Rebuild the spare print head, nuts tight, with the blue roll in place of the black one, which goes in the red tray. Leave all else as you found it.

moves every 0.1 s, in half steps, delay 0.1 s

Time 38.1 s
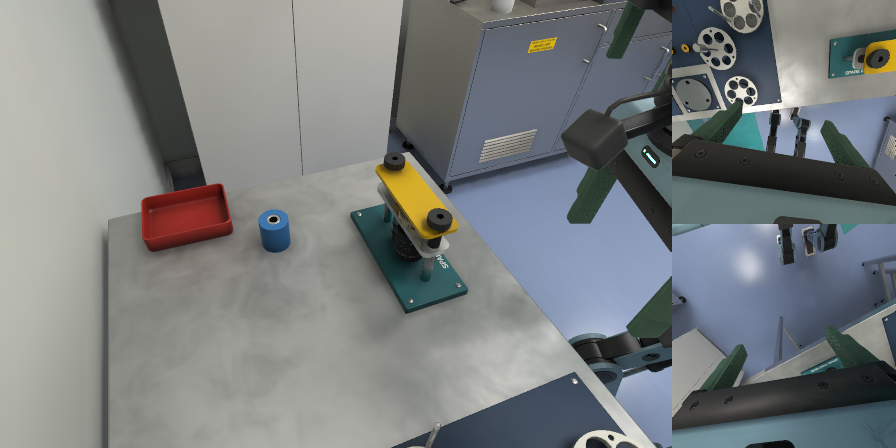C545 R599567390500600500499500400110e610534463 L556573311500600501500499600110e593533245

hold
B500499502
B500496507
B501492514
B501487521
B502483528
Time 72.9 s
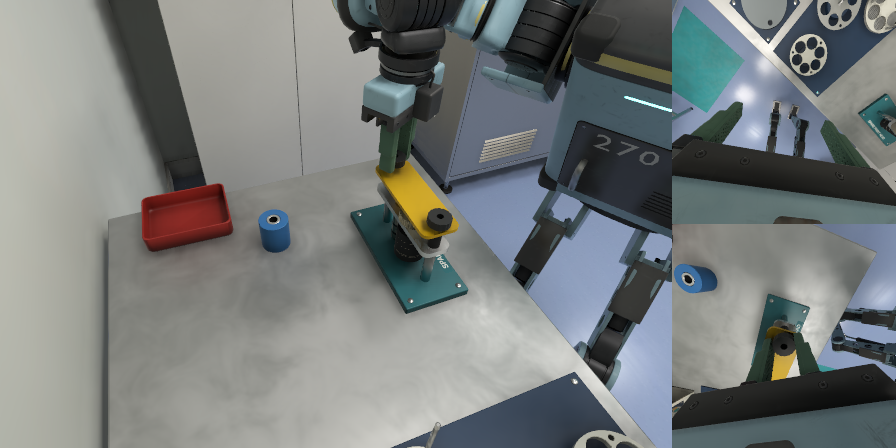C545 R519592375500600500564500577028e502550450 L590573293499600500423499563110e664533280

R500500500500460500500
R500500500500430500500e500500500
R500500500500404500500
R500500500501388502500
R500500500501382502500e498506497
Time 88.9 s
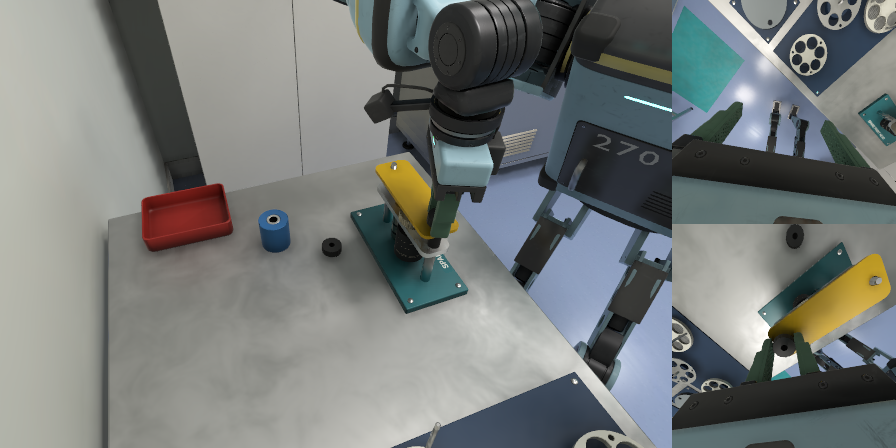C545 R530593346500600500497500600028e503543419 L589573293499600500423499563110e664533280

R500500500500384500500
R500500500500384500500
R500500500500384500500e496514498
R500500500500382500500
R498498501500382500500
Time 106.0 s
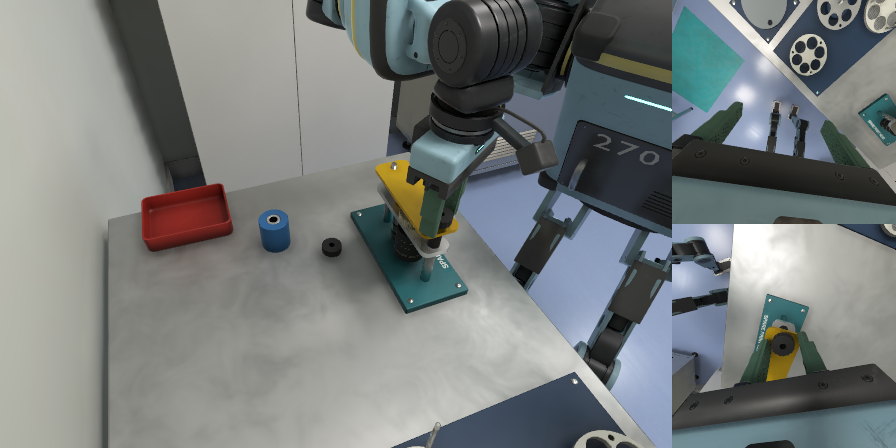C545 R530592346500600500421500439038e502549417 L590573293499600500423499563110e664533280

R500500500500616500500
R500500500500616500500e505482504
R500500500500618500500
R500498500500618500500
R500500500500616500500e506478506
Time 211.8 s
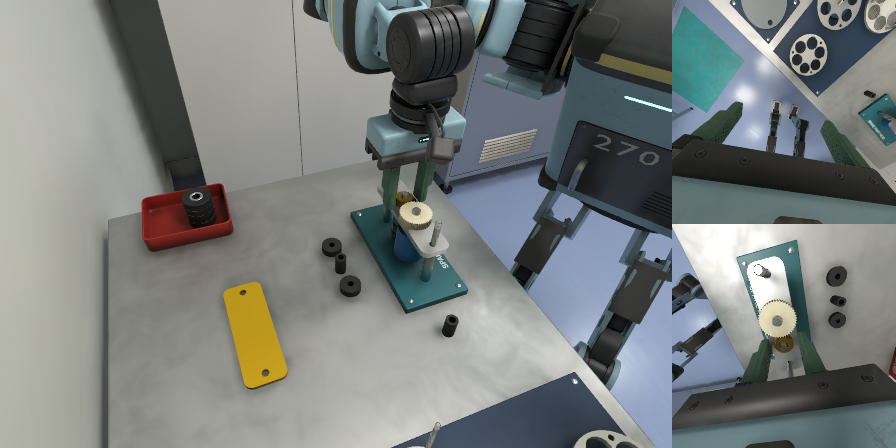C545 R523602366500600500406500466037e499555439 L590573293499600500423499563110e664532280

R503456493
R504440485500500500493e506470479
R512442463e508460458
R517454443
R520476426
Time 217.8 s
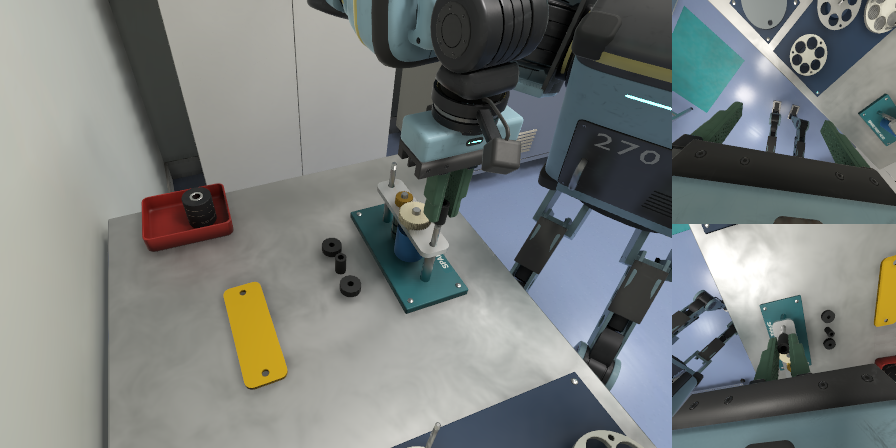C545 R530590346500600500406500466014e502547418 L590573293499600500423499563110e664532280

hold
R500502500
hold
hold
R500512500
R500526500
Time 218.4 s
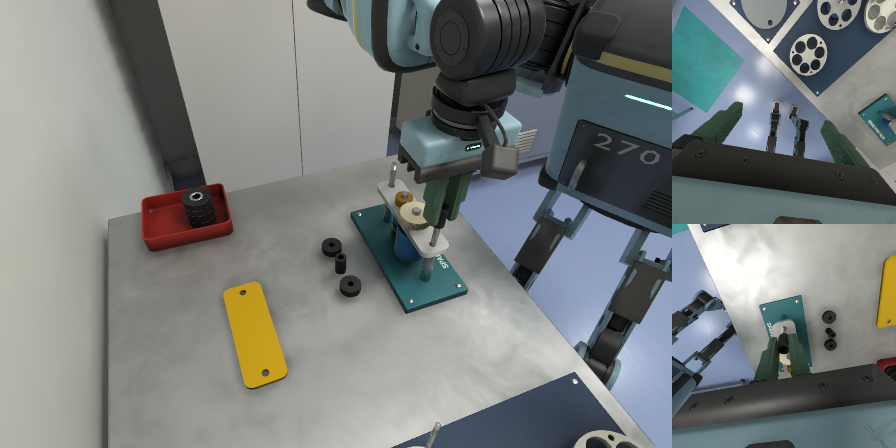C545 R530591346500600500406500466014e502548418 L590573293499600500423499563110e664532280

R500538500
R500542500e497512502
R500532500
R500516500
R500506500
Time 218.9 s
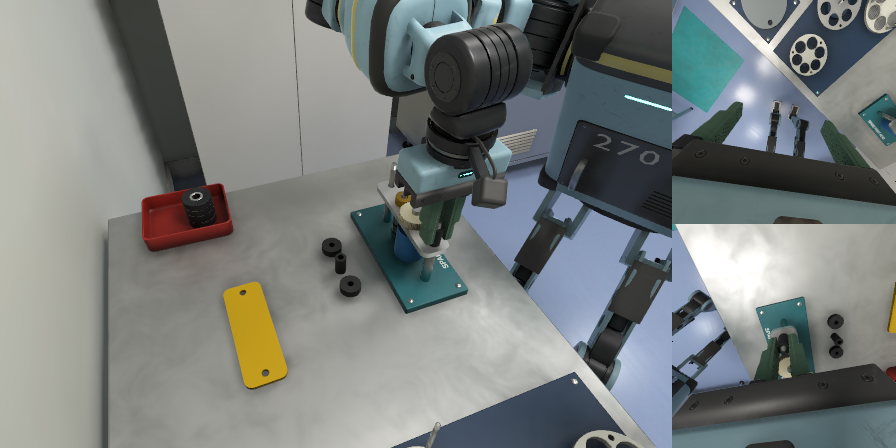C545 R530600346500600500406500466014e501551418 L590573293499600500423499563110e664532280

hold
hold
R500502500502500499515
hold
hold
hold
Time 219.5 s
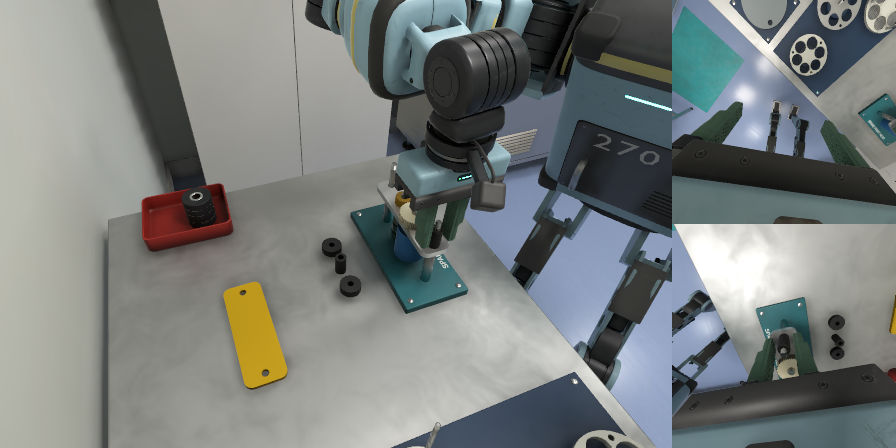C545 R530600346501600500406501466029e501551418 L590573293499600500423499563110e664532280

hold
hold
R500490500
R500478500
R499456498
R497442499
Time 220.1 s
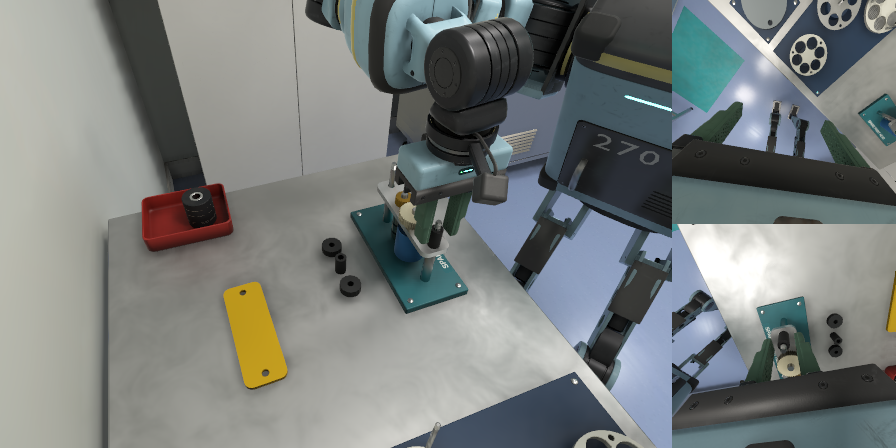C545 R530595346501600500406501466029e502549418 L590573293499600500423499563110e664532280

R488450503
R473472506
R449494510
R430512513
R416538515e489524534
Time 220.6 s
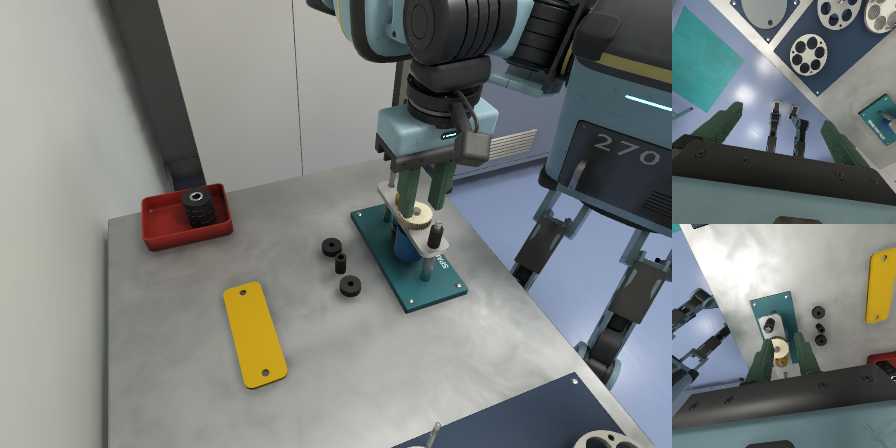C545 R522589348501600500406501466029e502548420 L590573293499600500423499563110e664532280

R415560516e489528531
R425572514
R438572512
R461564509
R480552506499500503500
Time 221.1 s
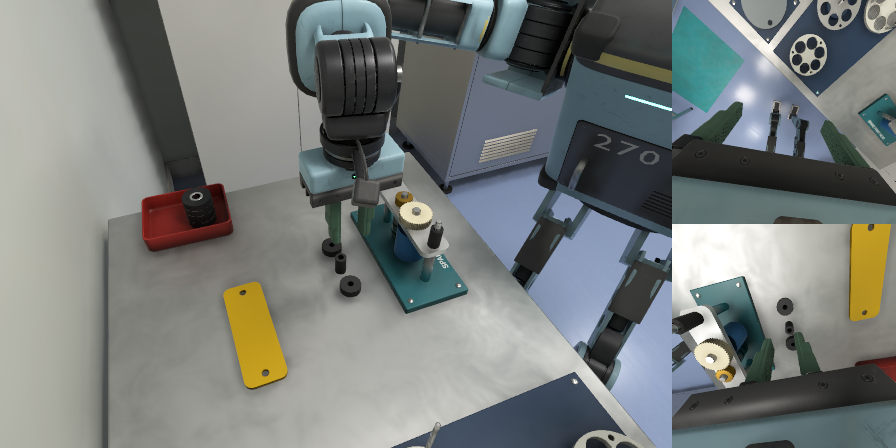C545 R501607352501600500406501466029e498558429 L589573293499600500423499563110e664532280

R494532502
R500516500
hold
R500502500
hold
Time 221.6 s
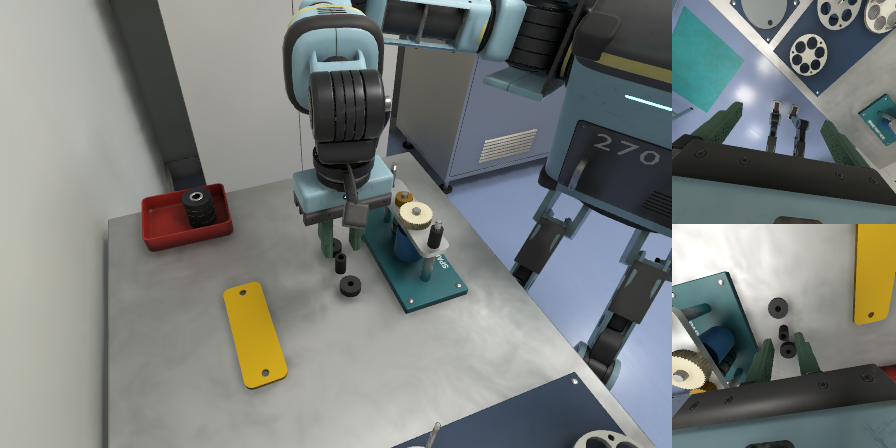C545 R500612352500600500406500466029e498560429 L590573293499600500423499563110e664532280

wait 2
R502506499
R502516499
R500532500
R500540500
R500534500
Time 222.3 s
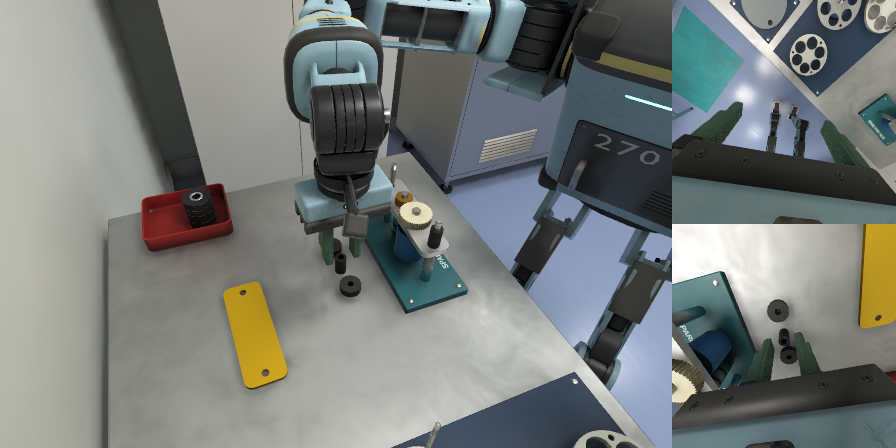C545 R500618352500600500406500466029e498562429 L590573293499600500423499563110e664532280

R500520500
hold
hold
R500500500500500500470
hold
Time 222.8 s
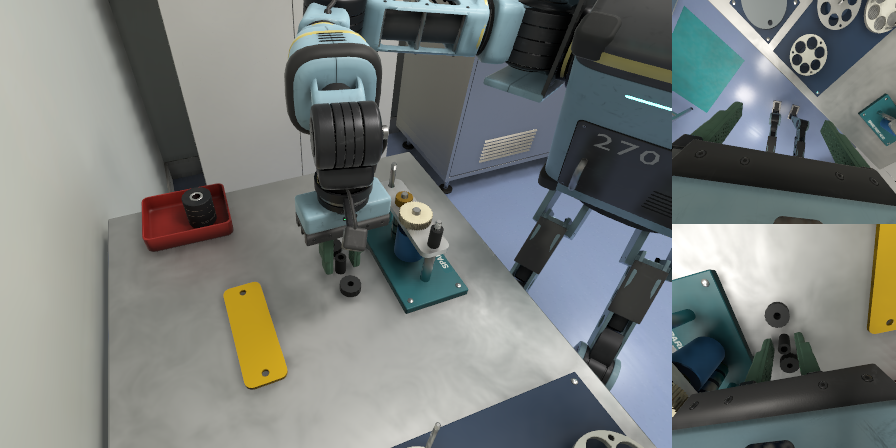C545 R500621352500600500406500466029e498563429 L590573293499600500423499563110e664532280

hold
hold
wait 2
R500496500
R500488500
R500472500e501484502
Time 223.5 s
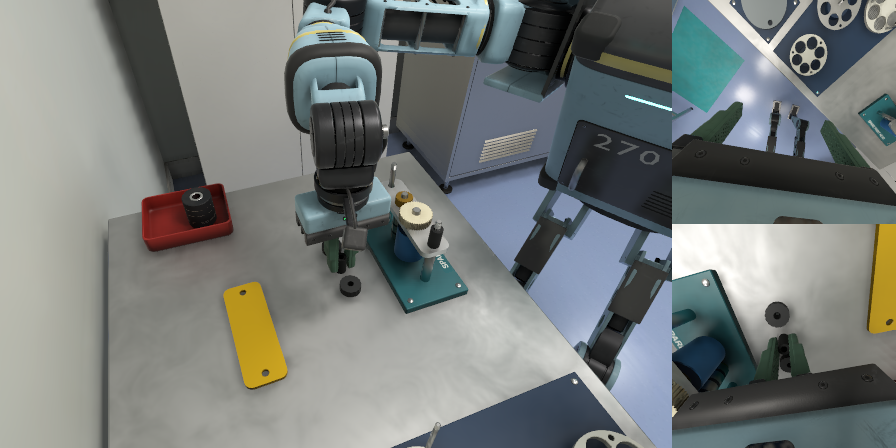C545 R500619352500600500406500466014e498563429 L590573293499600500423499563110e664532280

R502456503e503478505
R511442512e503474512
R517434522
R529428536
R537428545
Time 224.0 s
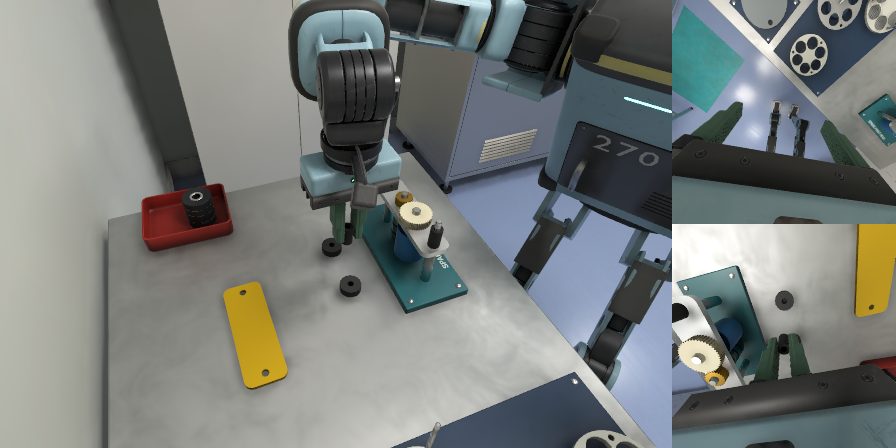C545 R504603357500600500406500466014e499556433 L590573293499600500423499563110e664532280

R542430552
R543432553
R543440553
R541454550e507484536
R531478539e506490530
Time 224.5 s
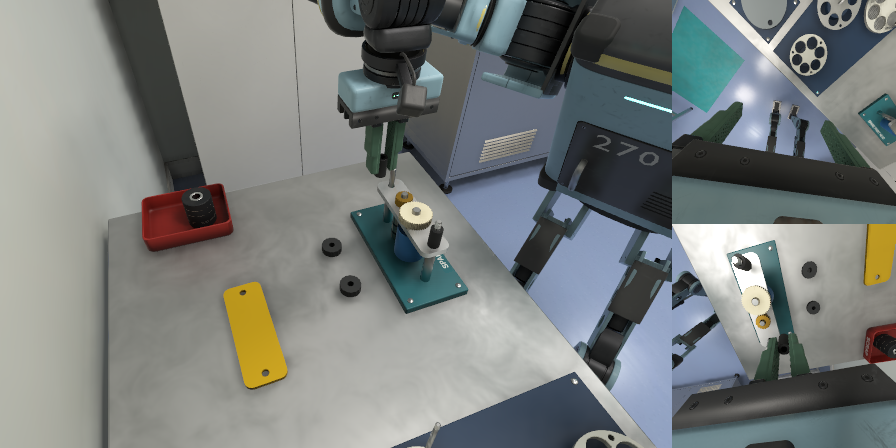C545 R516587371499600500406499466014e500552444 L590573293499600500423499563110e664532280

R523498528
R514508517
R507510507
hold
R500502500
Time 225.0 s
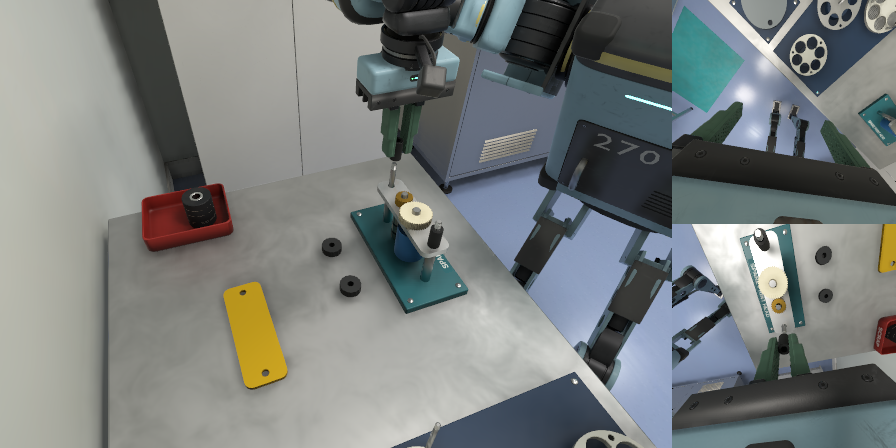C545 R519588375500600500406500466014e501552447 L590573293499600500423499563110e664532280

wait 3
R500504500
R498508501
R499510503
R501512502
R500512500
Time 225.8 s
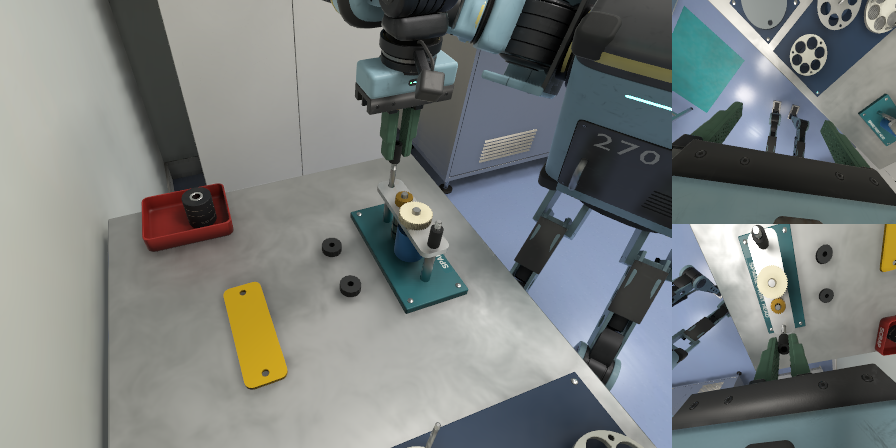C545 R519589375500600500406500466014e501553448 L590573293499600500423499563110e664532280

R499508498
R500504500
hold
hold
R500512500
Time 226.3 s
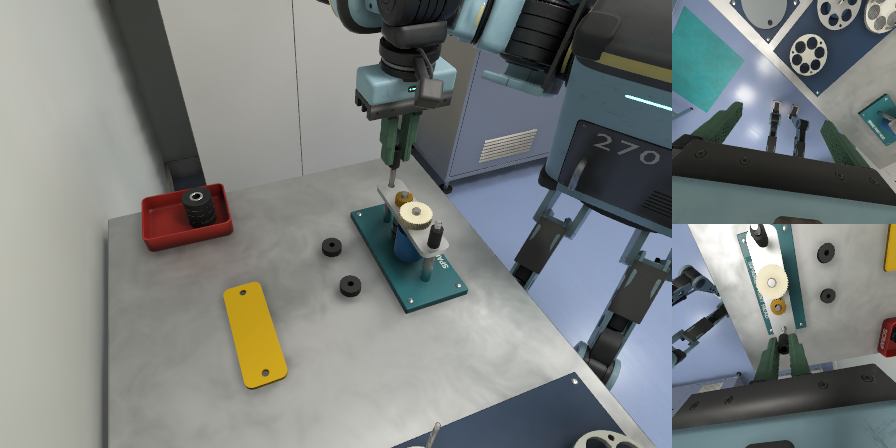C545 R519591375500600500406500466014e500554448 L590573293499600500423499563110e664532280

R500526500
R500538500
R501542502499500498500
R501532502
R501516502
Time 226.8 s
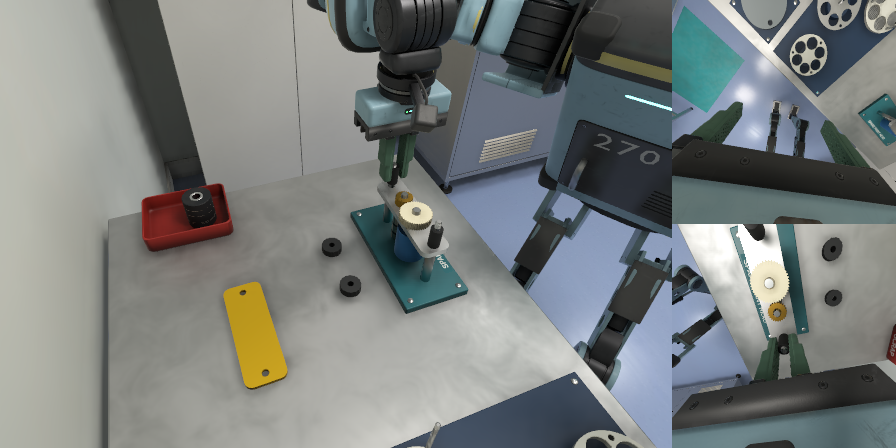C545 R519600375500600499406500466014e500557449 L590573293499600500423499563110e664532280

R501506502
hold
hold
R501502502500500500515
hold
R500500500
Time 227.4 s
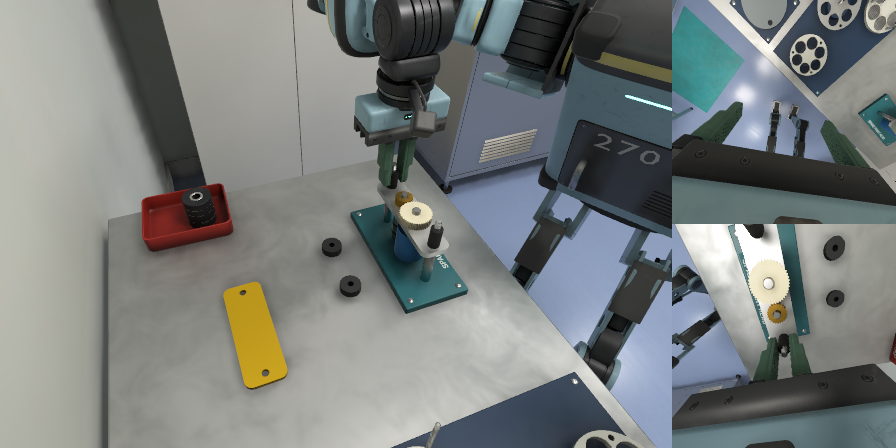C545 R519600375500600500406500466023e500558449 L590573293499600500423499563110e664532280

hold
hold
hold
R500492500
R500482500
R500464500e504480495
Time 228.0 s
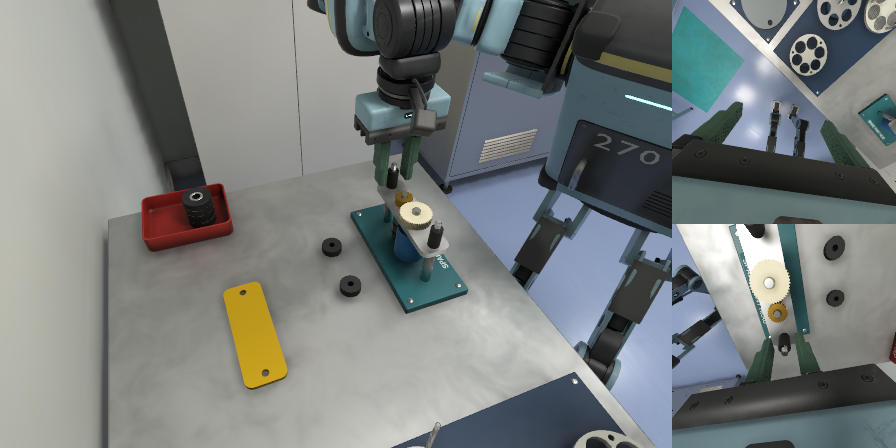C545 R519598375500600500406500466029e500557449 L590573293499600500423499563110e664532280

R499448498500500500536
R494448494
R488460489
R476478475
R463492460
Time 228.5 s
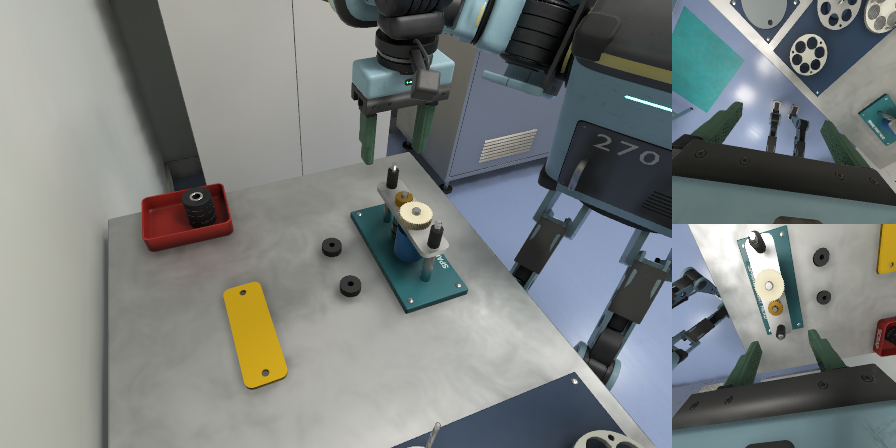C545 R517587374500600499406500466065e501553447 L590573293499600500423499563110e664532280

R452500450
R446502445501500502500e498490453
R444502441
R444502441
R444514441
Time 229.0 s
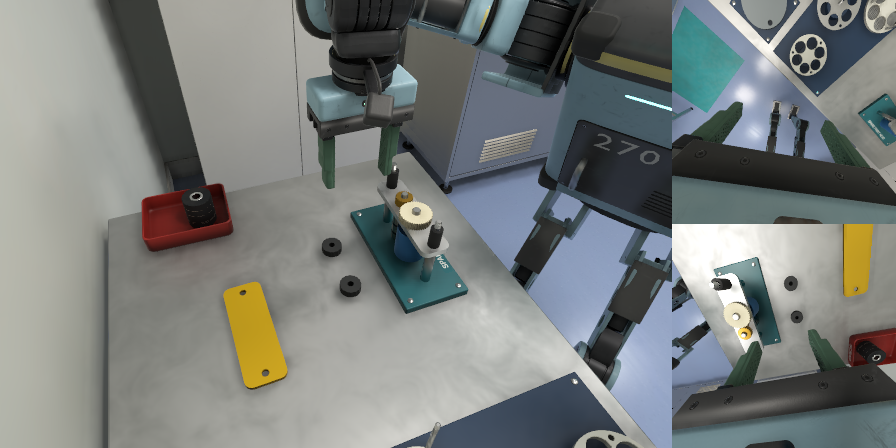C545 R502587358501600500406501466065e500551432 L590573293499600500423499563110e664532280

R442528442
R442546442
R444560441
R444568441e506520443
R444570441
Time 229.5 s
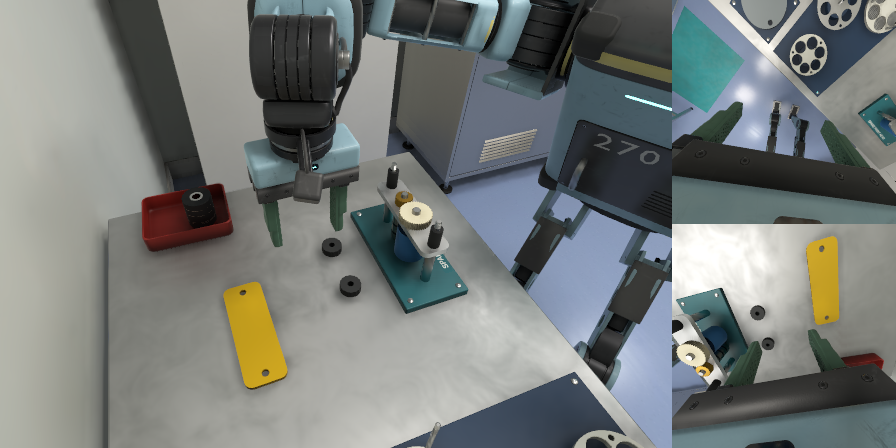C545 R487600342501600500406501466065e500555417 L590573293499600500423499563110e664532280

R445570443
R446568445
R453558452
R464546464499498503500
R478528478
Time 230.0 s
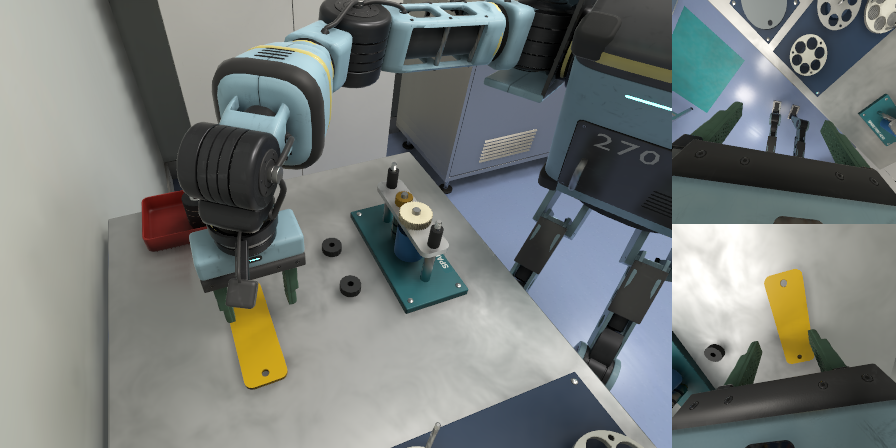C545 R474616328501600500406501466065e505563399 L590573293499600500423499563110e664532280

R489512488
R497504495
hold
hold
hold
hold
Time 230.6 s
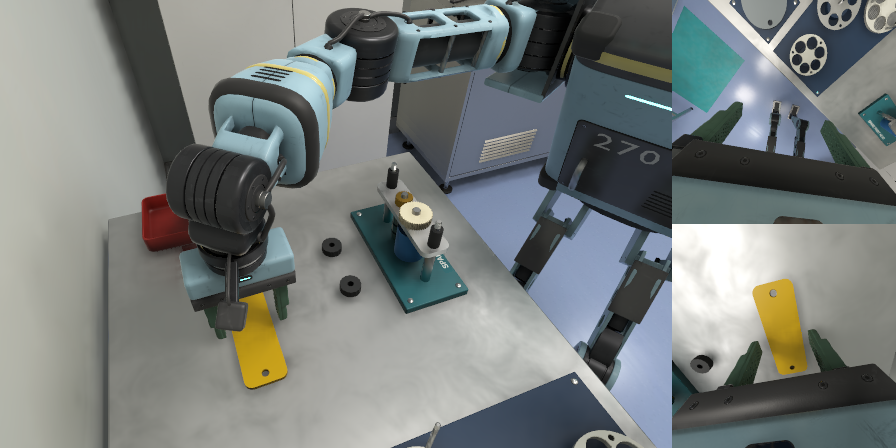C545 R473618327500600500406500465065e506564396 L590573293499600500423499563110e664532280

R500510500
R500520500
R498524501
R498520501
R500514500
hold
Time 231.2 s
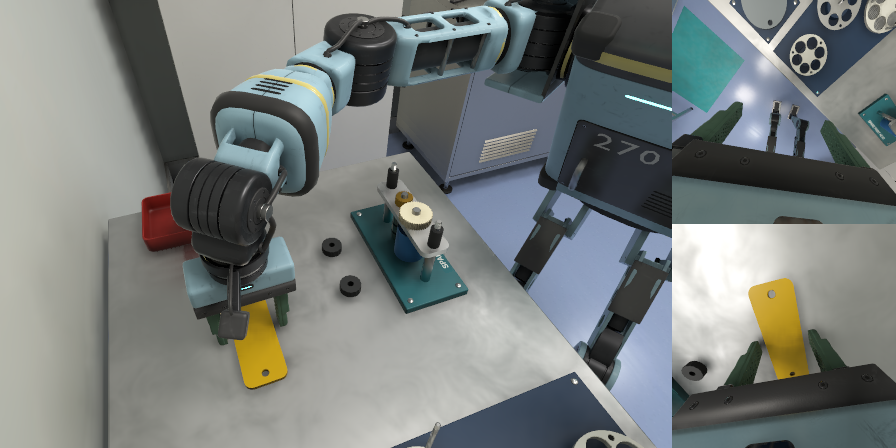C545 R472623327500600500406500465065e506567396 L590573293499600500423499563110e664532280

hold
R500500500500500500460
R500500500500500500460
R500500500500500500460
R500500500500500500490
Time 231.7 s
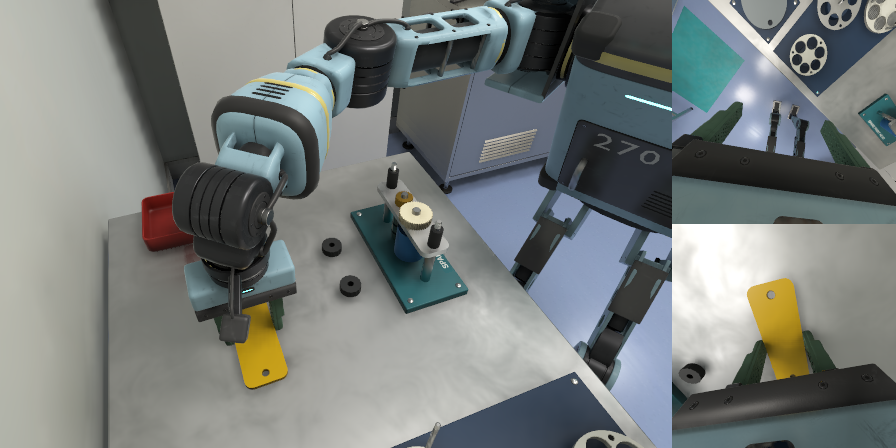C545 R473623327500600500406500465051e506567396 L590573293499600500423499563110e664532280

R500500500500500500490
R500500500500500500490
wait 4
R500494500
R500484500
R503464501
R508446504
R519432514
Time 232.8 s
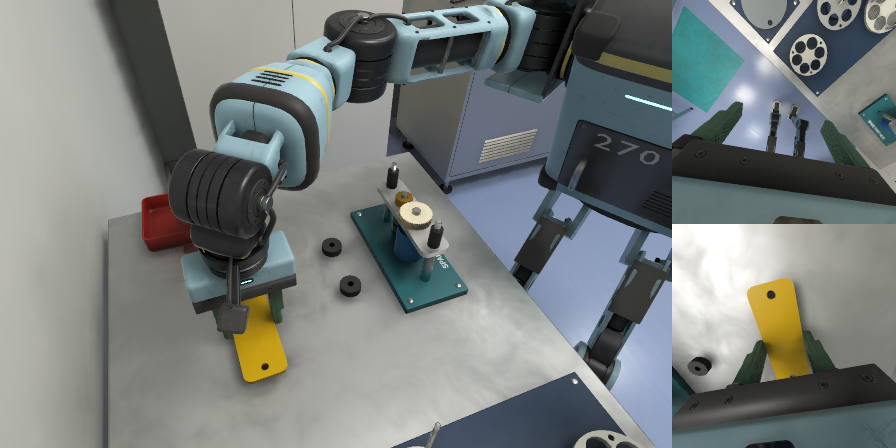C545 R473616327500600500406500465051e506563397 L590573293499600500423499563110e664532280

R534426523
R550420532
R559422538
R564426542e491460552
R567432542501500497500e494464549
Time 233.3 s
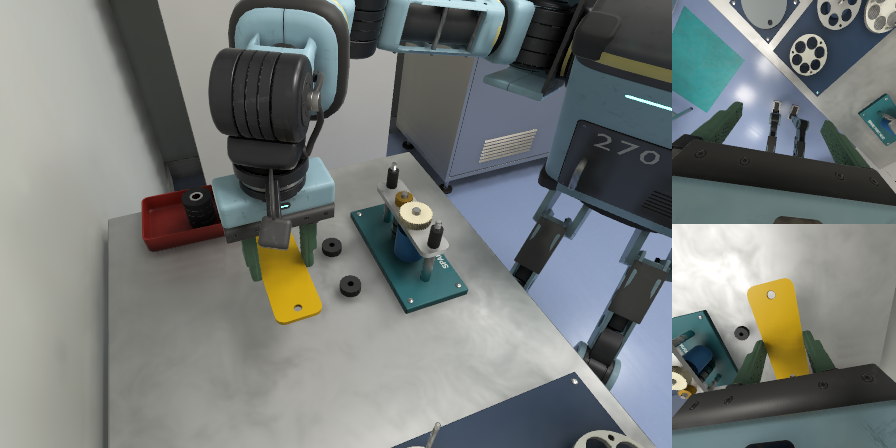C545 R487595336499600499406499465051e502553411 L590573293499600500423499563110e664532280

R568448544e495474547
R565466543
R565486543
R567496542
R567500542
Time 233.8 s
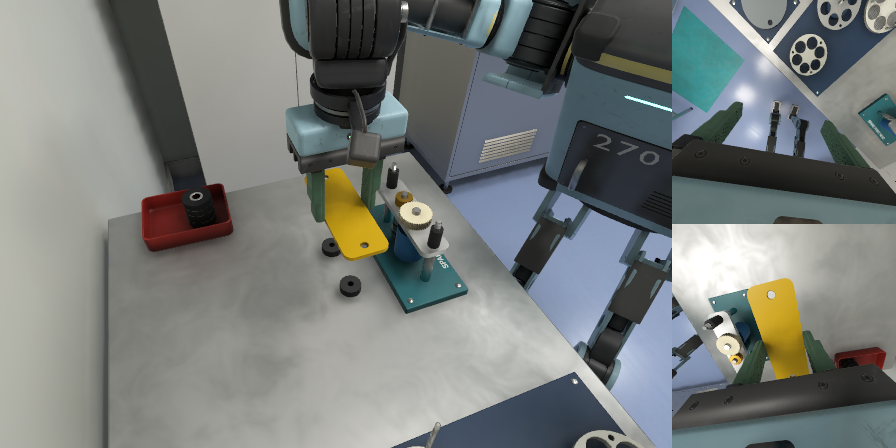C545 R504587348500600500406499465051e501549423 L590573293499600500423499563110e664532280

R567500542501502497500
R565500543e499494534
R561500541
R553506532
R540512524
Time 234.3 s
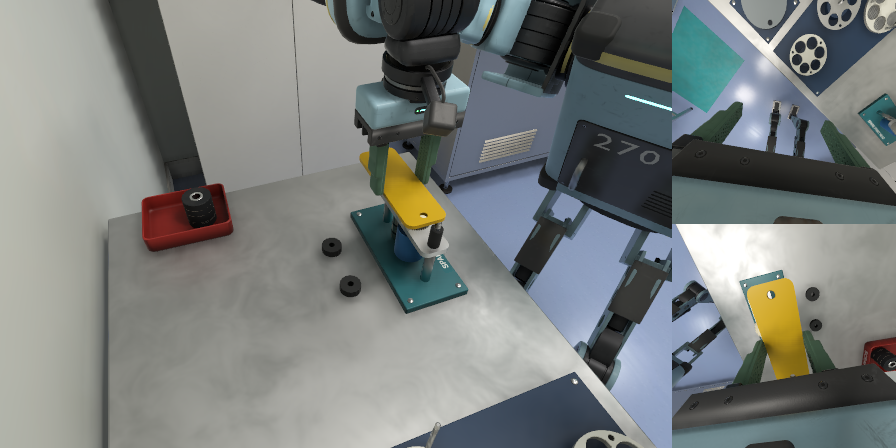C545 R521588359500600500406500466051e500549431 L590573293499600500423499563110e664532280

R524514515
R510512508
R504508502
hold
R500500500
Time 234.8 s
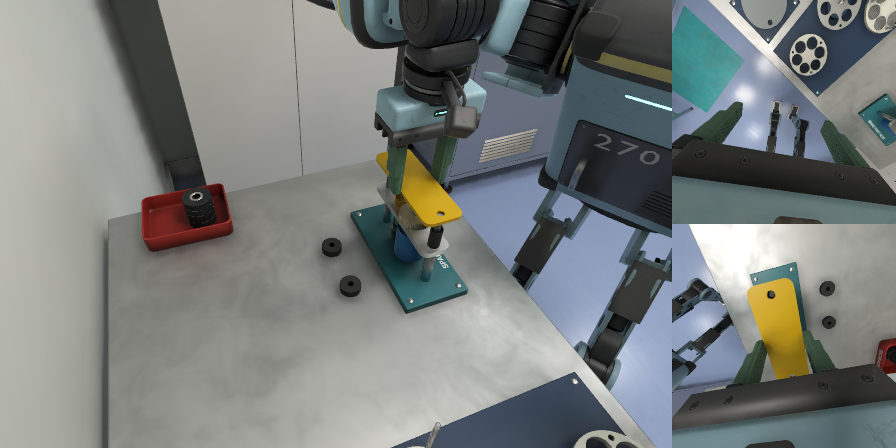C545 R525590361500600500406500466051e500550433 L590573293499600500423499563110e664532280

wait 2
R500502500
R500506500
R500510500
R500512500
R500510500
R500508500
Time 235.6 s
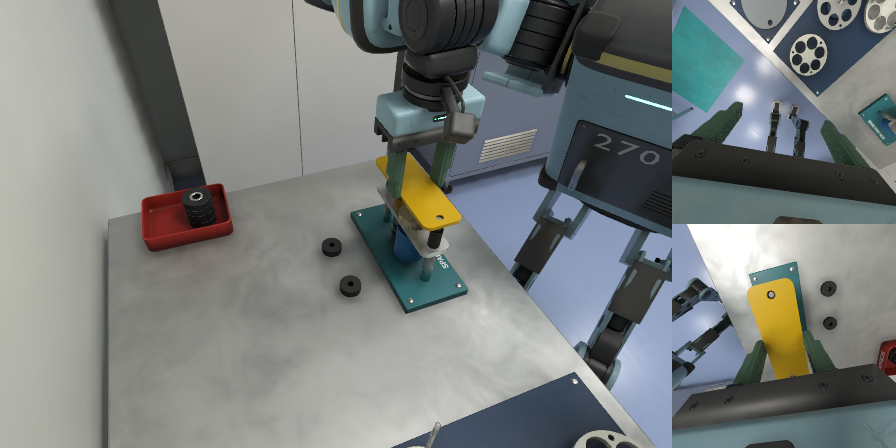C545 R524592361500600500406500466051e500551433 L590573293499600500423499563110e664532280

hold
hold
hold
R500506500
R500512500
R500512500
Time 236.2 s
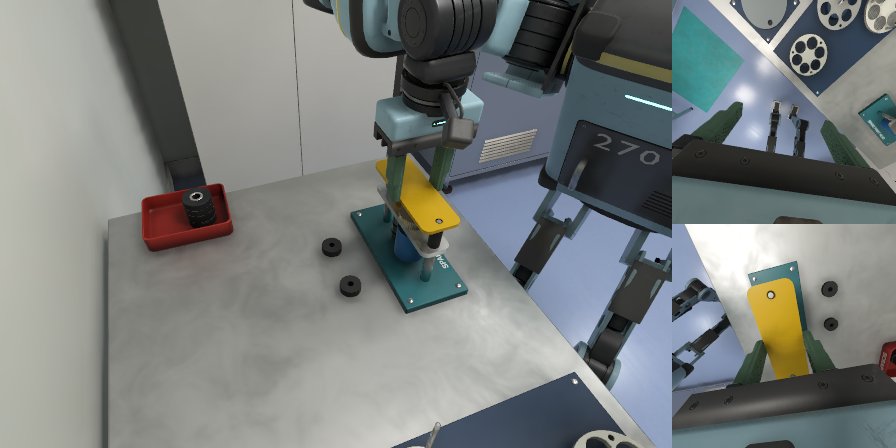C545 R524594361500600500406500466051e500551433 L590573293499600500423499563110e664532280

R500508500
hold
hold
R500502500500500500515
R500500500
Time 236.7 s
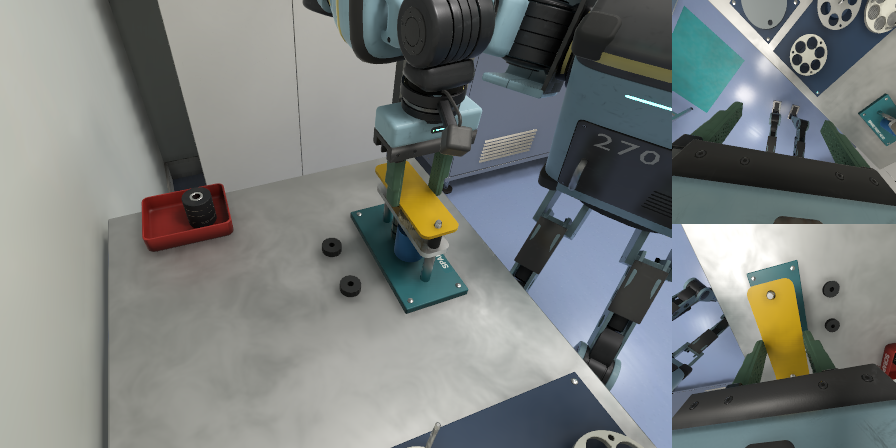C545 R524595361500600500406500466055e499552433 L590573293499600500423499563110e664532280

hold
hold
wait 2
R499486498
R494474494500500500478
R477472479
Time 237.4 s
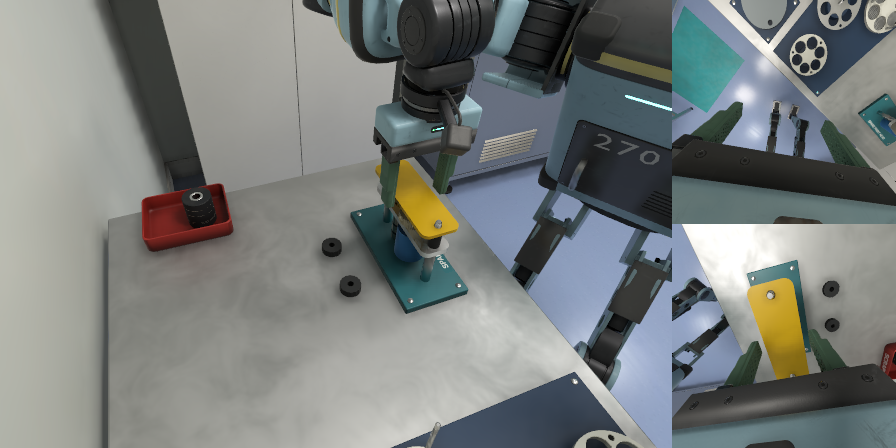C545 R524593360500600500406500466066e500551432 L590573293499600500423499563110e664532280

R457480464e503490479
R438492447e504492466
R427504438e504496456
R432526442
R446548455
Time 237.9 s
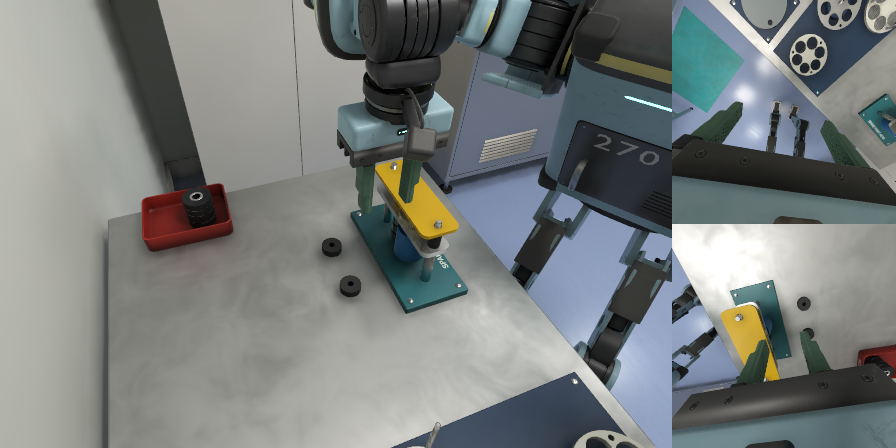C545 R510591348501600500406501466044e501550422 L590573293499600500423499563110e664532280

R467572472
R485584488
R496580498
R500570500
R501548502
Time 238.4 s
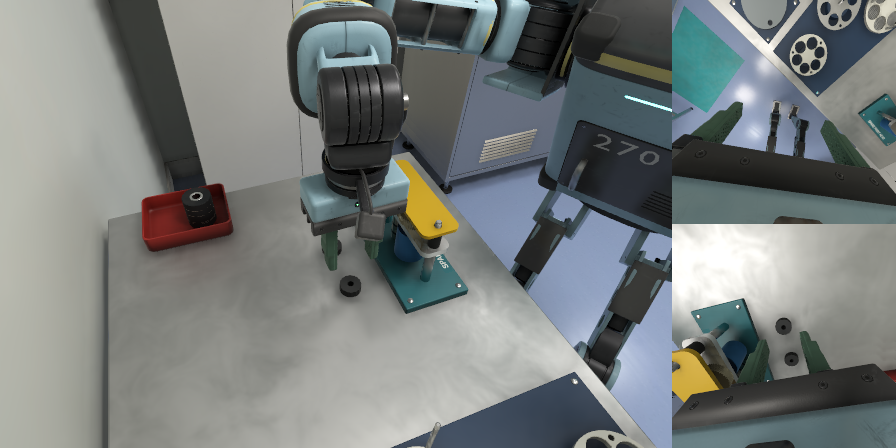C545 R504610343501600500406501466044e499559420 L590573293499600500423499563110e664532280

R500524500
R500508500
hold
hold
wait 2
R502506499
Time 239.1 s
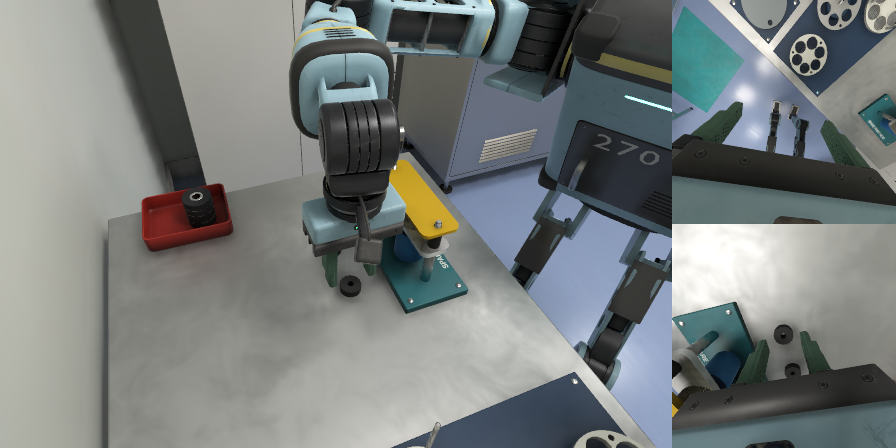C545 R504615343500600500406500466044e499561420 L590573293499600500423499563110e664532280

R502514499
R502526499
R501534502
R501530502
R500516500
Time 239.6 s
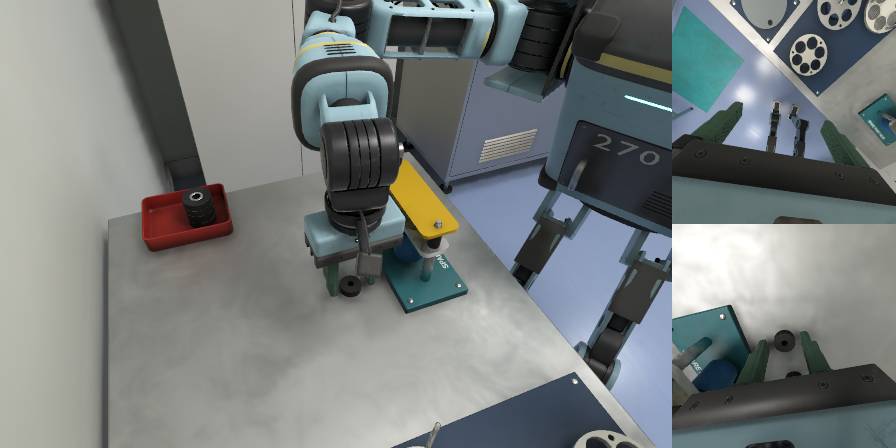C545 R504622343500600500406500466044e499564420 L590573293499600500423499563110e664532280

R500508500
hold
hold
R500498500500498500460
R500498500500498500460e501492497
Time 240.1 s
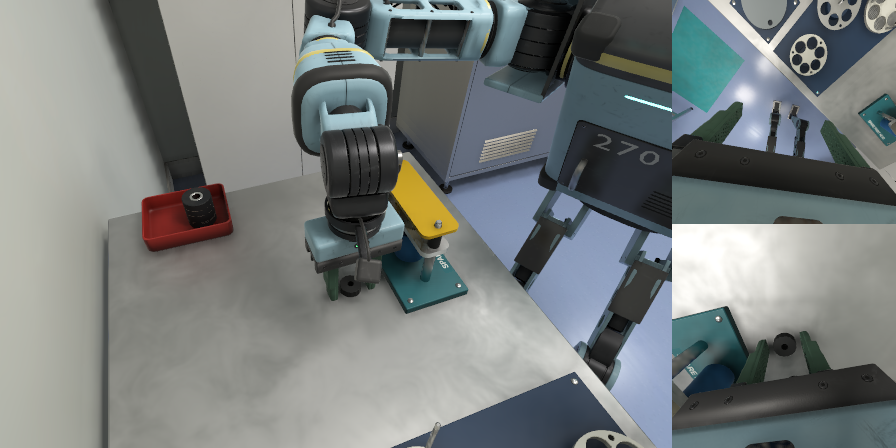C545 R504623343500600500406500466043e499564420 L590573293499600500423499563110e664532280

R500500500500500500464
R500500500
hold
hold
hold
R500488500
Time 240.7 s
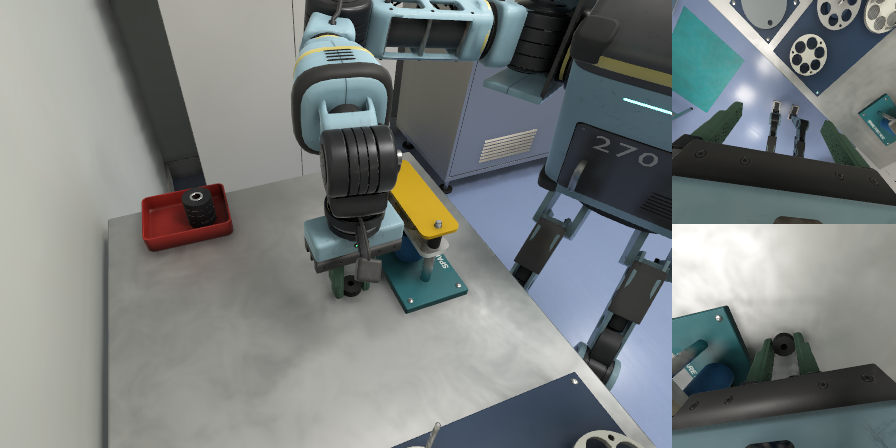C545 R504622343500600500406500466028e499563420 L590573293499600500423499563110e664533280

R500470500
R500440500500496500500
R503414501500488500500
R513398501500462500500
R523396502500434500500e508458494
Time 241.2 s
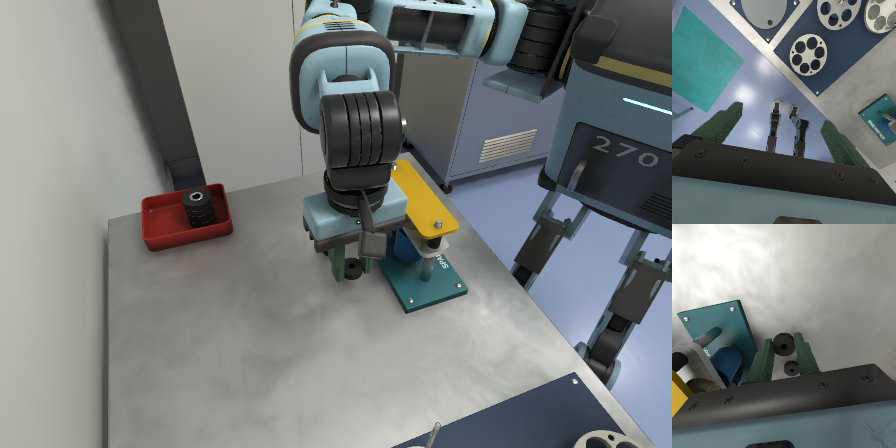C545 R504607343500600500409500458028e500556420 L590573293499600500423499563110e664533280

R530404502501412502500e509458496
R533416502501400502500e509468492
R534450504502396499500e505488489
R534478504502394499500e503494493
R535494506502394499500
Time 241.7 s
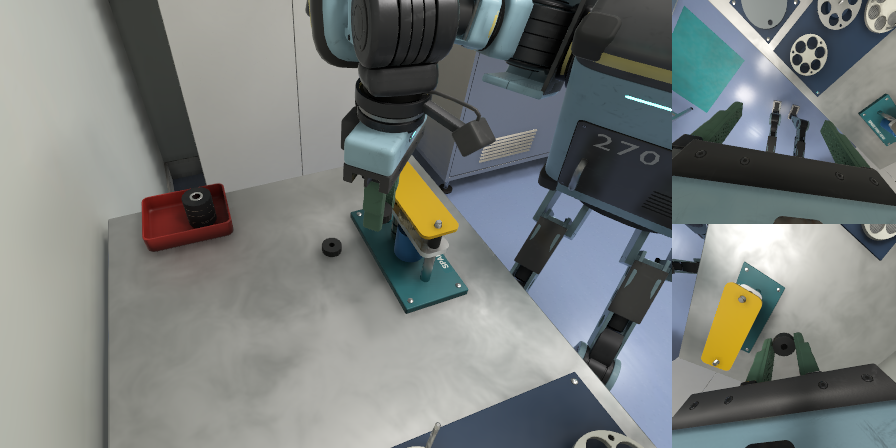C545 R513587344500600500475500403028e501550418 L590573293499600500423499563110e664532280

R537498504500394500500
R537500504500392500500
R534500504500394500500
R534502504500394500500e500506493
R534502504500396500500e502502489
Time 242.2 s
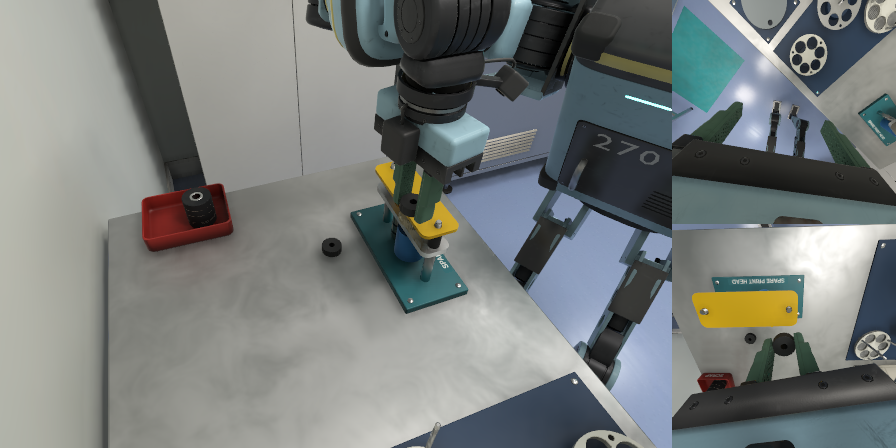C545 R523586345500600500568500427028e501552416 L590573293499600500423499563110e664532280

R533502502500404500500e502502489
R528506503502416499500
R518512502500444500500
R508516502500472500500
R503512501500488500500
